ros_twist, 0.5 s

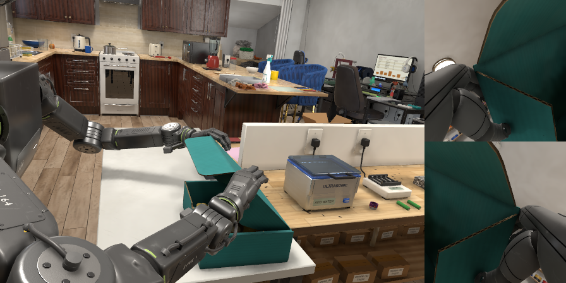R 600 -108 972, 66 56 -50, 33 39 86, 53, tips 10 6 104, 17 72 105, 3 71 105, -11 67 102, -23 68 92. L 610 135 971, 61 -62 -50, -29 41 -87, 32, tips 9 -16 104, 18 -63 105, 3 -59 105, -10 -56 102, -23 -58 91. Base. Camera 310 -720 1302, 28 91 -31, 96 -27 9

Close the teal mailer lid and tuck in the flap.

right_twist: {linear: {x: -0.030, y: 0.001, z: -0.042}, angular: {x: -0.01, y: -0.33, z: 0.00}}
right_gripper: {position: 0.052}
right_thumb: {thumb_x: 0.000, thumb_y: 0.000, thumb_z: 0.000}
right_index: {index_x: 0.000, index_y: 0.000, index_z: 0.000}
right_middle: {middle_x: 0.000, middle_y: 0.000, middle_z: 0.000}
right_ring: {ring_x: 0.000, ring_y: 0.000, ring_z: 0.000}
right_little: {little_x: 0.000, little_y: 0.000, little_z: 0.000}
left_twist: {linear: {x: -0.029, y: 0.002, z: -0.043}, angular: {x: -0.02, y: -0.33, z: 0.01}}
left_gripper: {position: 0.031}
left_thumb: {thumb_x: 0.000, thumb_y: 0.000, thumb_z: 0.000}
left_index: {index_x: 0.000, index_y: 0.000, index_z: 0.000}
left_middle: {middle_x: 0.000, middle_y: 0.000, middle_z: 0.000}
left_ring: {ring_x: 0.000, ring_y: 0.000, ring_z: 0.000}
left_little: {little_x: 0.000, little_y: 0.000, little_z: 0.000}
cmd_vel: {linear: {x: 0.000, y: 0.000}, angular: {z: 0.000}}
